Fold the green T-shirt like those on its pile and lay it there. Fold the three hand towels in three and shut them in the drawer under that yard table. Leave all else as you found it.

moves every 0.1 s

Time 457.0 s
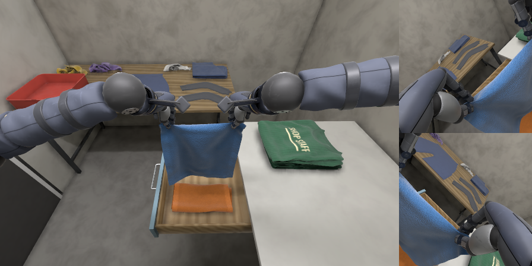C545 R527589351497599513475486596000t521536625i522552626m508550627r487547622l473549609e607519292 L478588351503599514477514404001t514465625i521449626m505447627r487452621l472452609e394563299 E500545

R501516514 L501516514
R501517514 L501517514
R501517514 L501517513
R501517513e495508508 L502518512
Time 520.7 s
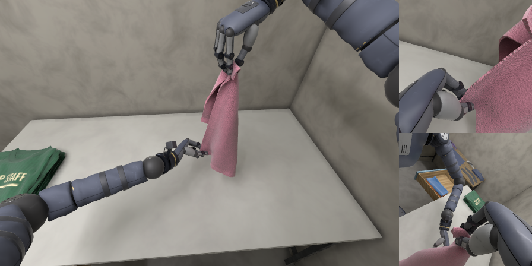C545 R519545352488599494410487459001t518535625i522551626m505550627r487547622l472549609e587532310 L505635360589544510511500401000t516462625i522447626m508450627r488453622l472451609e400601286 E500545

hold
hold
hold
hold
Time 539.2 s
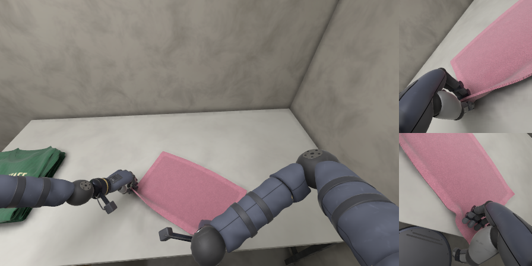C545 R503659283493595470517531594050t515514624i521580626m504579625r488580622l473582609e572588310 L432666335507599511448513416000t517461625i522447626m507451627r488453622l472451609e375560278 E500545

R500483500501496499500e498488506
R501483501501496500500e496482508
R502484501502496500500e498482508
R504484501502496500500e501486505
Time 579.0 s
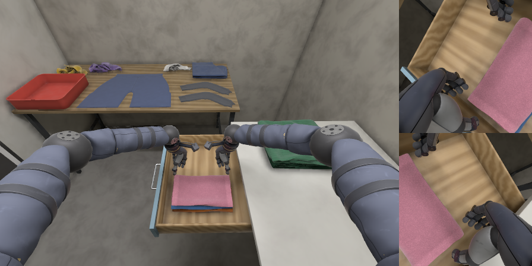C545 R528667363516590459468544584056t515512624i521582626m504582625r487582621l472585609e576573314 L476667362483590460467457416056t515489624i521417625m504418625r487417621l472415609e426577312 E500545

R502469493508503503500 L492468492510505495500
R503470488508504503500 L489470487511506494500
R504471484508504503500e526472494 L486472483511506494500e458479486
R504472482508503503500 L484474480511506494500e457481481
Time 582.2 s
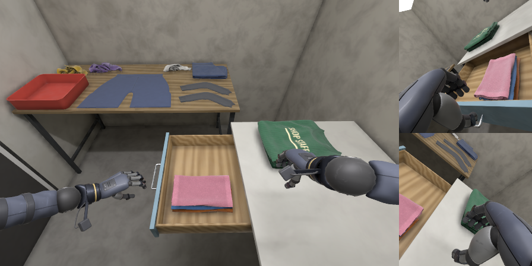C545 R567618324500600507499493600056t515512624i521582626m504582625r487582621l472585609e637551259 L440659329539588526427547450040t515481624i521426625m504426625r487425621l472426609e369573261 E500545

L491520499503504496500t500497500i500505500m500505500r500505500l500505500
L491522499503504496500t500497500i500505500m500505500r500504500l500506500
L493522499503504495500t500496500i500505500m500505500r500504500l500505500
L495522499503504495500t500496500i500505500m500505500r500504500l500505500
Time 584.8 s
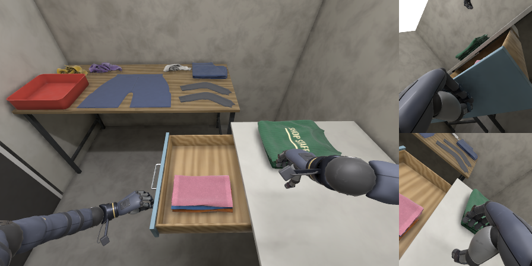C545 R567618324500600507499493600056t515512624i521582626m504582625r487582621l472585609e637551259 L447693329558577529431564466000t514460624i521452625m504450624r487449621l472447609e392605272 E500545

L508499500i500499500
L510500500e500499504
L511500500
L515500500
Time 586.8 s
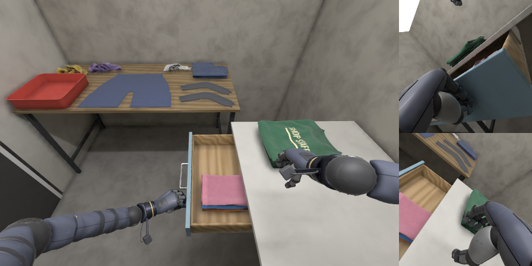C545 R567618324500600507499493600056t515512625i521582626m504582625r487582621l472585609e637551259 L485692330557577529431564466000t513464624i521456623m505454623r487449621l472447609e403612276 E500545

L532501498i502491502
L531501498t500496498i502491502
L531501498i502491502
L532501498i502491502
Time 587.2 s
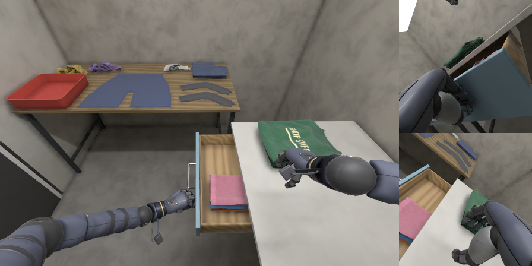C545 R567618324500600507499493600056t515512624i521582626m504582625r487582621l472585609e637551259 L495692331557577529431564466000t512464623i521457623m505454623r487449621l472447609e408614277 E500545

L532501498i502491502
L531501498i502491502
L531501498i502491502
L531501498i502491502
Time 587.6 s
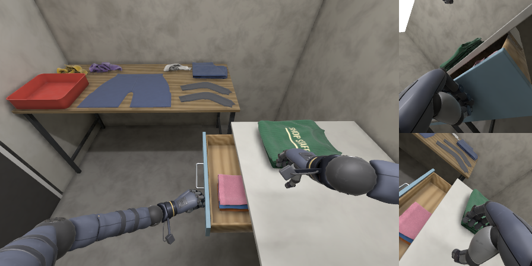C545 R567618324500600507499493600056t515512624i521582626m504582625r487582621l472585609e637551259 L505692331557577529431564466000t512464623i521457623m505454622r487449621l472447609e414617278 E500545

L531501498i502491502
L531501498i502491502
L532501498i502491502
L532501498i502491502
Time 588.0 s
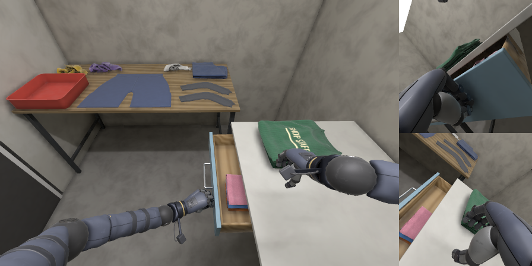C545 R567618324500600507499493600056t515512625i521582626m504582625r487582621l472585609e637551259 L516692331557577529431564466000t512464623i521457623m505454622r487449621l472447609e421620278 E500545

L531500498i502490502
L531501498i502490502
L531501498i502490502
L530501498i502490502
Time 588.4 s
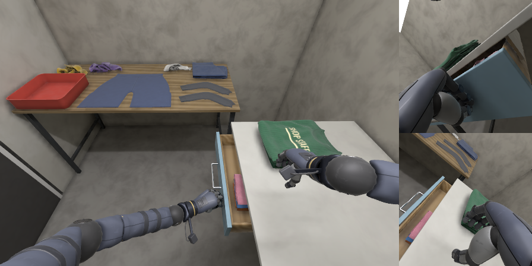C545 R567618324500600507499493600056t515512625i521582626m504582625r487582621l472585609e637551259 L526692331558576529432564466000t512464623i521457623m505454622r487449621l472447609e429622279 E500545

L528500498i502490502
L525500498i502490502
L523500498t500496499i502490502
L521500498i502490502
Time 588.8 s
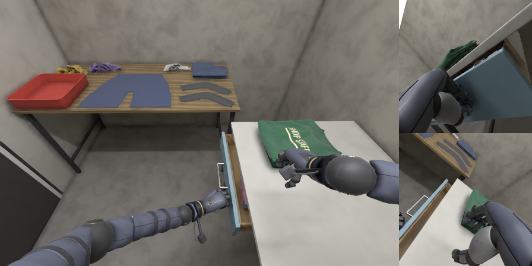C545 R567618324500600507499493600056t515512624i521582626m504582625r487582621l472585609e637551259 L533692331557577529431564466000t512464623i521457623m505454622r487449621l472447609e436623279 E500545

L519501498i502490502
L517501498i502490502
L515500498i502490502
L512500498i502490502
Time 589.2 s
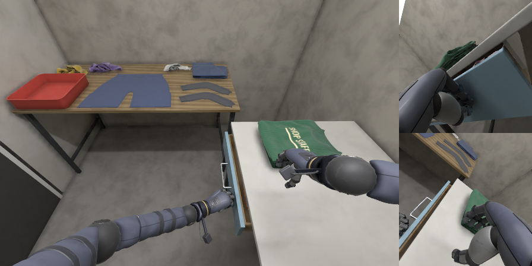C545 R567618324500600507499493600056t515512624i521582626m504582625r487582621l472585609e637551259 L538692331557577529431564466000t512464623i521457623m505454622r487449621l472447609e440623279 E500545

Li502490502
Li502490502
Li502490502
Li502490502
L509501498i502490502
L511501498i502490502
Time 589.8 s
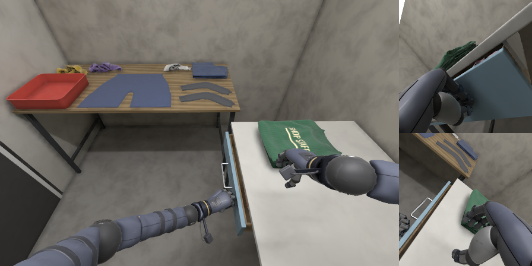C545 R567618324500600507499493600056t515512624i521582626m504582625r487582621l472585609e637551259 L538692331558577529432564466000t512464623i521457623m505454622r487449621l472447609e440623279 E500545

L513501497i502490502
L513501497499501500500i503490502
L513501497i503490502
L513501497i502490502
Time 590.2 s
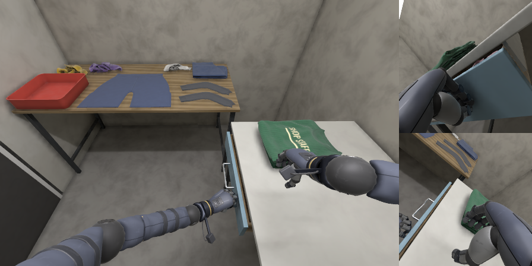C545 R567618324500600507499493600056t515512625i521582626m504582625r487582621l472585609e637551259 L540693331557577528431564465000t512464623i521457623m505454622r487449621l472447609e442623279 E500545

L513500497i502490502
L513500497i502490502
L513500497i502490502
L512500497i502490502
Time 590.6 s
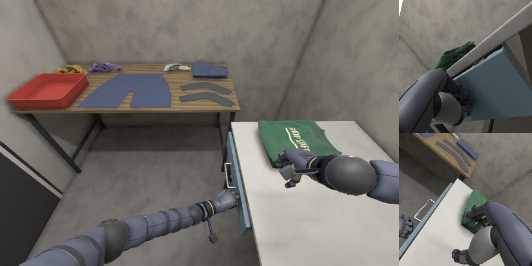C545 R567618324500600507499493600056t515512624i521582626m504582625r487582621l472585609e637551259 L543693331557577528431564465000t512464623i521456623m505454623r487449621l472447609e445623279 E500545

L512500497i502490502
L513500497i502490502
L513500497i502490502
L512500497i502490502
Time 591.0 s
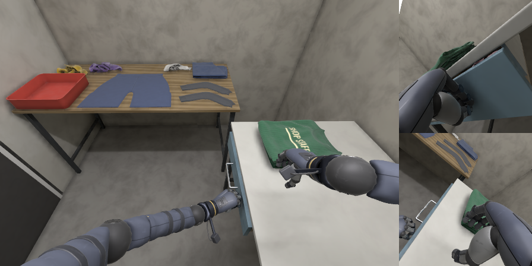C545 R567618324500600507499493600056t515512625i521582626m504582625r487582621l472585609e637551259 L545693331557577528431564465000t512464623i521456623m504454623r487449621l472447609e447623279 E500545

L512500497i502490502
L512500497i502490502
L513500497i502490502
L513500497i502490502
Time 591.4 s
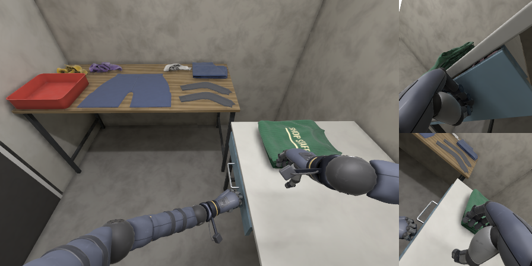C545 R567618324500600507499493600056t515512625i521582626m504582625r487582621l472585609e637551259 L547693331557577528431564465000t512464623i521456623m504454623r487449621l472447609e449623279 E500545

L512500497i502490502
L512500497i502490502
L513500497i503490502
L513500497i503490502
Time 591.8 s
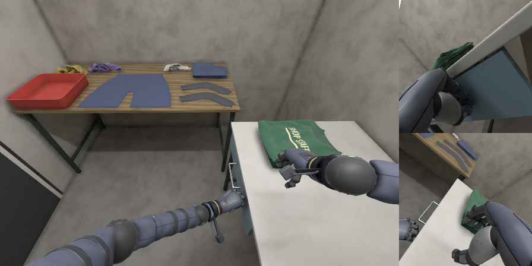C545 R567618324500600507499493600056t515512624i521582626m504582625r487582621l472585609e637551259 L549693331557577528431564465000t512464623i521456623m505454623r487449621l472447609e451623279 E500545

L512500497i502490502
L512500497i502490502
L512500497i502490502
L514500497i502490502
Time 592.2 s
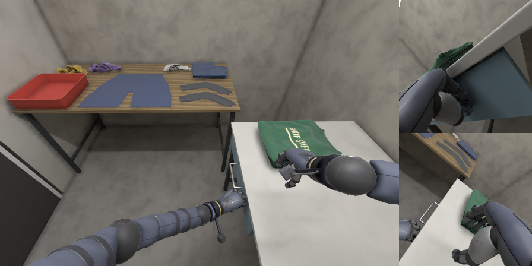C545 R567618324500600507499493600056t515512624i521582626m504582625r487582621l472585609e638551259 L550693332558577528432564465000t512464623i521457623m505454622r487449621l472447609e453623279 E500545

L516500497i502490502
L517500497i503489503
L502501500500500500500t500496499i503489503
Li503488503
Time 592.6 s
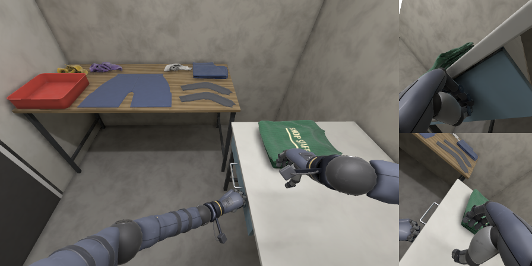C545 R567618324500600507499493600056t515512624i521582626m504582625r487582621l472585609e638551259 L550693332558576529432565465000t512465623i521456623m505454623r487449621l472447609e453623279 E500545

Li502490502m500497502
Li502490502
L504499500t501497499i502490502
R500500501 Li502491502
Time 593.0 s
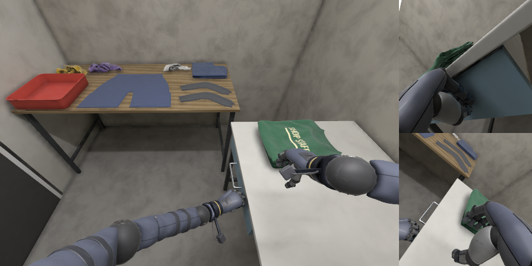C545 R567618324500600507499493600056t515512625i521582626m504582625r487582621l472585609e637551259 L549693332558577529432564465000t512464623i522456624m505452624r487449621l472447609e453623279 E500545

Li502491502
L500499500t500507502i503482505m499490504r499491503l498492502
L493498499t500525504i504461506m499471506r499474505l495473502
L484498499t501545501i504446502m499452503r499454502l498457496
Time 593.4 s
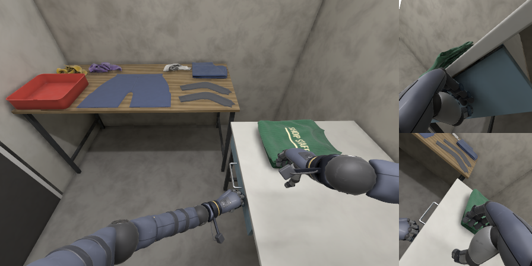C545 R567618324500600507499493600056t515512625i521582626m504582625r487582621l472585609e637551259 L547693331557577528432564465012t512471625i523447626m504442628r486439625l470437611e449623279 E500545

L478497498501501500500t502543496i503444497m500454498r500461499l502464494
L475495498i499454493r502476497l503479493
L472494497t501511497i499464489m501486497r502487497l503490495
R502501499 L469495496500499501500i496479490r501492498l501494497
